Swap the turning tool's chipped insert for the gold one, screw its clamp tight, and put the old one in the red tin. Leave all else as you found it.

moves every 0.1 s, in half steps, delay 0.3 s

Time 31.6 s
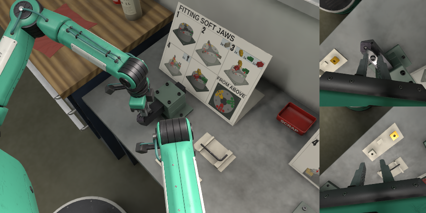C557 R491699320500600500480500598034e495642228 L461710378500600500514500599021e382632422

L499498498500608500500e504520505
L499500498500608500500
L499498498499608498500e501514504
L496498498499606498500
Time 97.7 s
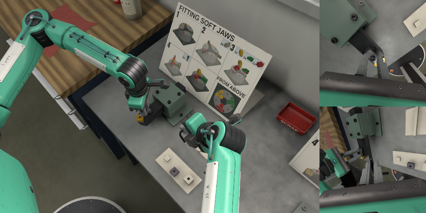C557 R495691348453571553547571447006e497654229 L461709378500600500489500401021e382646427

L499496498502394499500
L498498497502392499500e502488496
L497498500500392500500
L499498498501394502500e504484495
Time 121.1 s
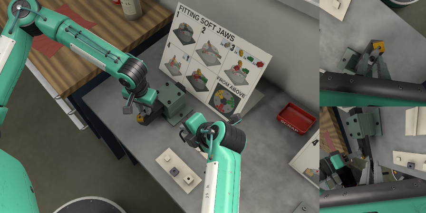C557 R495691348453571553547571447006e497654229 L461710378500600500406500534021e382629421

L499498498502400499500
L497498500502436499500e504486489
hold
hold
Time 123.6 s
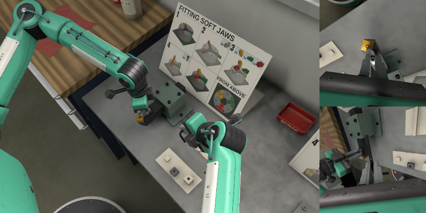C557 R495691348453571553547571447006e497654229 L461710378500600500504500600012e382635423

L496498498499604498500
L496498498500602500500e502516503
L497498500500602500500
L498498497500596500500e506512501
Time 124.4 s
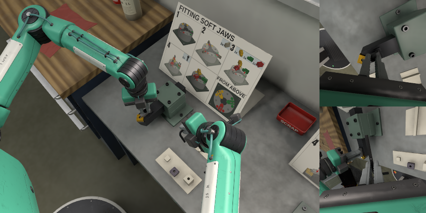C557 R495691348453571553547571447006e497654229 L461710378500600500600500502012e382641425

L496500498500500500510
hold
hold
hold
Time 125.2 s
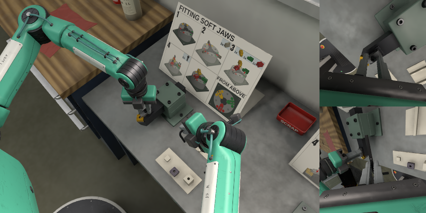C557 R495691348453571553547571447006e497654229 L461710378500600500600500492021e382642426

L521474482478448511500e522500489
L527482480477442512500e522502489
L529482478475440514500e523508490
L530480477475440514500e520510493
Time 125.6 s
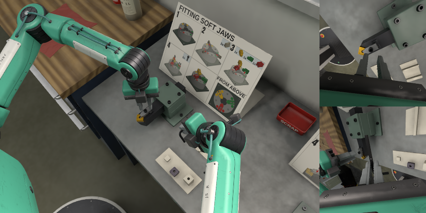C557 R495691348453571553547571447006e497654229 L463701376497600492600504509021e383640424

L530480477476442511500e514508495
L530482477476442511500
L532480479477442512500
L533480480477442512500
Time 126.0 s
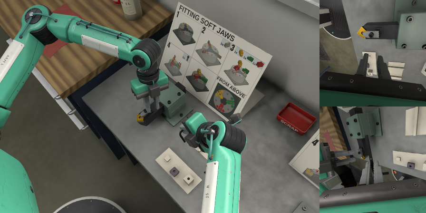C557 R495691348453571553547571447006e497654229 L470697372495596472585519549021e386640423

L534480479476442511500e504506499
L534480479476442511500e500502500
L536478481477440512500e500502500
L536480481477440512500e498502501
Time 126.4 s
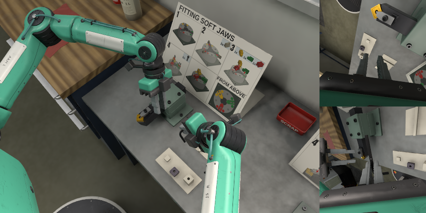C557 R495691348453571553547571447006e497654229 L477694368502590457559534573021e388642422

L537480482476442511500
L535480484476442511500
L536480485477442512500e499492498
L536478485477442512500e499484496
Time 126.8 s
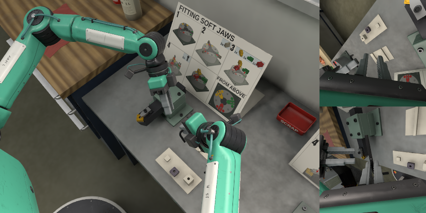C557 R495691348453571553547571447006e497654229 L486690363518581444514554583021e387641423

L535478484476442511500e500478493
L535482486476440511500e502470489
L527484490482454509500e504476489
L512490493491478504500
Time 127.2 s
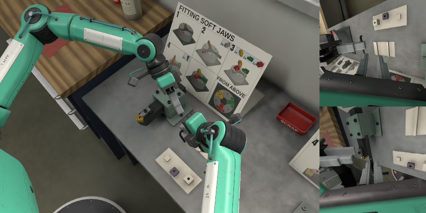C557 R495691348453571553547571447006e497654229 L494685360536573442474568569021e386639422

hold
hold
hold
hold
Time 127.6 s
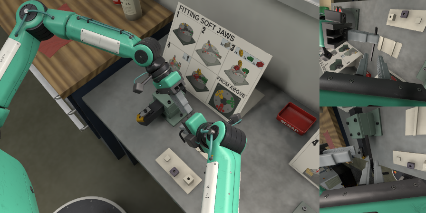C557 R495691348453571553547571447006e497654229 L499683359548569445454572551021e386634421

L511516484502500503500
L524534472504498505500
L526536471
L516524478501500502500
L508512487
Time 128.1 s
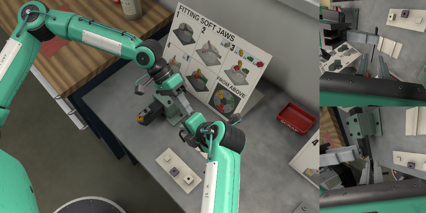C557 R495691348453571553547571447006e497654229 L501686357547570446453571552021e388634420

L502504493
hold
L499500498
L499500498500500500478
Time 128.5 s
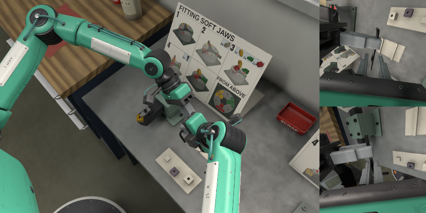C557 R495691348453571553547571447006e497654229 L504691353546571447452570553021e394636417

hold
hold
hold
hold
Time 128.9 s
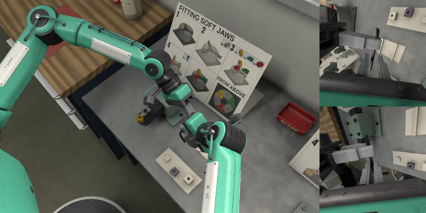C557 R495691348453571553547571447006e497654229 L505691353546571447452570553009e394636416

hold
R499498498500500500518
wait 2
R497498500
R506484491 L494502502
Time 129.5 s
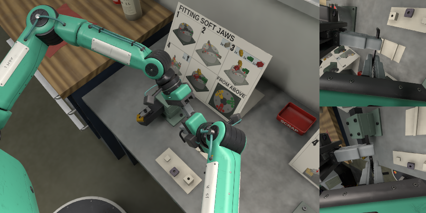C557 R495691348453571553547571447007e497654229 L505691353546571447452570552005e394636416

R522462473 L487510510
R534446459 L477512522502494506500e485490506
R535440456 L464508535506484515500
R525452466 L454502542511476522500
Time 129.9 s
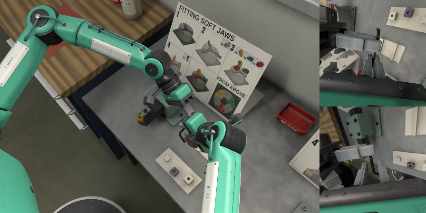C557 R495691348453571553547571447024e497654229 L505691353546571447452570553005e394636417

R511478482 L449500546512474523500
L451500547511472524500e473462498
L452500546512472526500e480472497
L452500546512474526500e480474497
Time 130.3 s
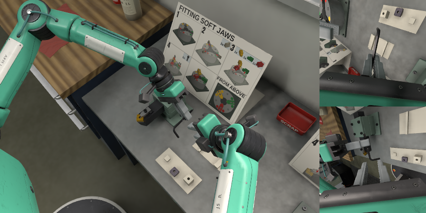C557 R503679339453571553547571447024e496650223 L498694360544577455441563550005e389629417

L451498545512474526500e483482500
L448498544512474526500e484492505
L448498544511474524500e485498506
L449498546512474523500e485500506
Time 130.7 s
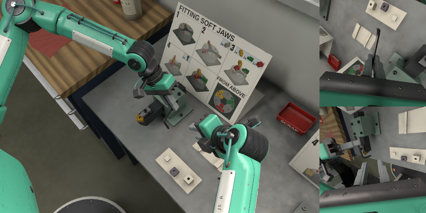C557 R504679339453571553547571447024e496650223 L487694370537588470421547540005e382621417

L449498546514474525500e489504508
L448498544512474526500
L447498543511474524500e494504505
L450500540511474524500e496508505
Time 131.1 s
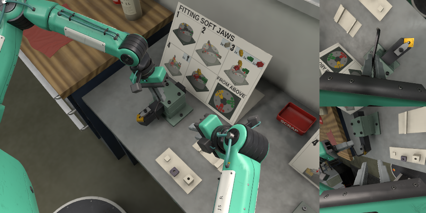C557 R504679339453571553547571447024e496650223 L477694380525596484408528526005e377619418

L453502538511474524500e503504500
R499496498 L464512529510480520500e508518507
L479530516e508532514
L488534507
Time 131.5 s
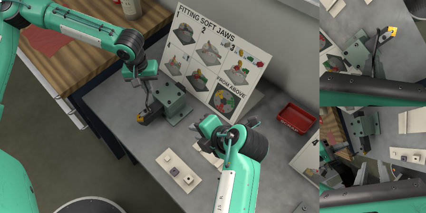C557 R504679339453571553547571447024e496650223 L466694390509600495401509508005e374620420

L494516502500500500500
hold
hold
hold
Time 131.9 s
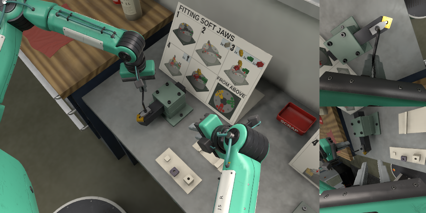C557 R504678339453571553547571447024e496649223 L461699394500600500400500499005e374624422

L499506498
L499512498
L499510498
L499504498
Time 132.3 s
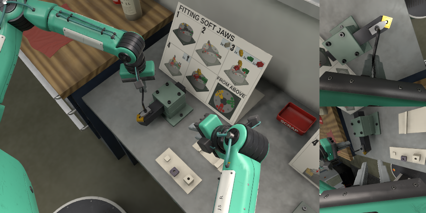C557 R504678339453571553547571447024e496650223 L460700394500600500400500499005e374624422

L497502500
hold
L497500500
hold
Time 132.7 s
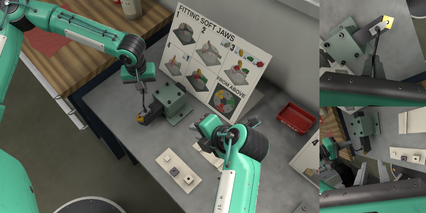C557 R504679339453571553547571447024e496650223 L461702394500600500400500499005e375625423

L499500498
hold
hold
hold
hold
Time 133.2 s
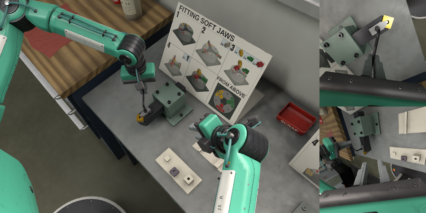C557 R504678339453571553547571447024e496650223 L461703394500600500400500499005e374625423

L496498498
L497500500
L499500498
L499502498
hold
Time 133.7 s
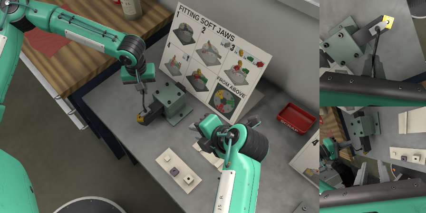C557 R504679339453571553547571447024e496650223 L461703394500600500400500499005e375625423

hold
hold
L508498497500516500500
L518500497500532500500
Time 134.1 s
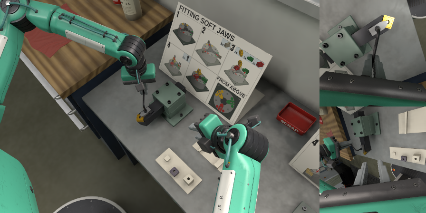C557 R504679339453571553547571447024e496650223 L461703394500600500400500499005e375625423

L521500494500538500500
L521498492500538500500
L523498490500540500500e527508490
L522500489499540498500e527508490
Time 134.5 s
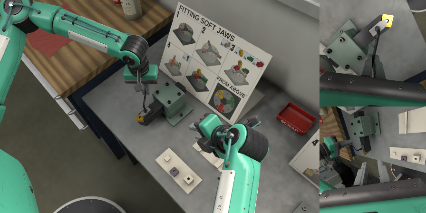C557 R504678339453571553547571447024e496649223 L463704394499600500401499514005e377627422

L522500486499540498500e524510492
L521500484499540498500e524512492
L521500482499540498500e524512492
L520500480499540498500e524512492
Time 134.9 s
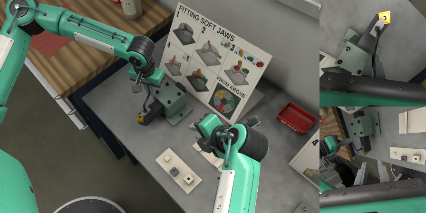C557 R503678339453571553547571447024e496650223 L468703393499600501409499542005e381628421

L519500478499540498500
L518500477499540498500
L518500474499540498500
L517500472497540500500
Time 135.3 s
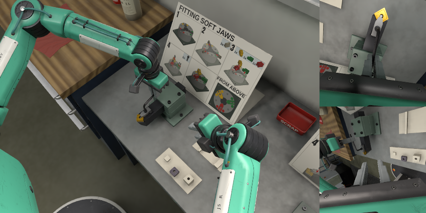C557 R503678339453571553547571447024e496650223 L471703391499600501423499564005e385629419

L514500472497540500500
L513500470498542497500e518506491
L510500467498542497500
L509500466499542498500
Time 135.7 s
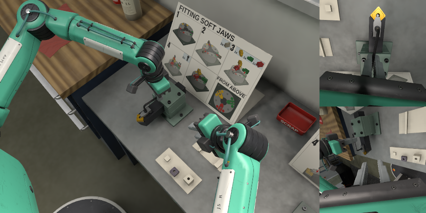C557 R503678339453571553547571447024e496650223 L474703387499600501445498583005e389632418

L506500465497542500500
L505500464497542500500
L501500462497542500500
L498500461497542500500e514506492
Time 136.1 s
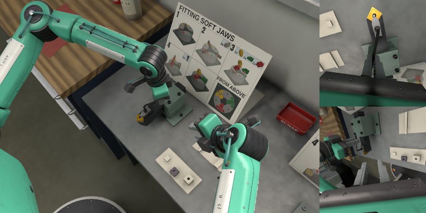C557 R503679339453571553547571447024e496650223 L476703382499600502475498597005e392632417

L496500461497542500500e512506493
L494500459497542500500e511508494
L490500460497544500500e509506496
L487498460496544501500
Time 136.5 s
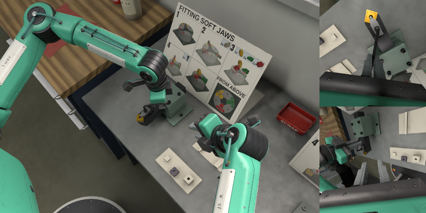C557 R504679339453571553547571447024e496650223 L477703379500600502500498600005e394633416

L484498459496542501500
L481498459496542501500
L478498461497544502500
L475498461497544502500
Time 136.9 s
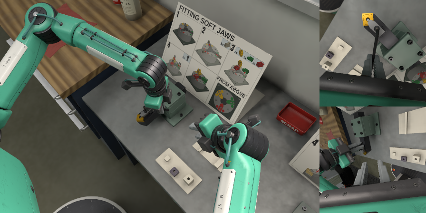C557 R504679339453571553547571447024e496650223 L476704373501600502532498595005e394633415

L472498463497544502500
L471498464497544502500e503506500
L466500465498544504500e503504500
L465500467496544505500e501506502
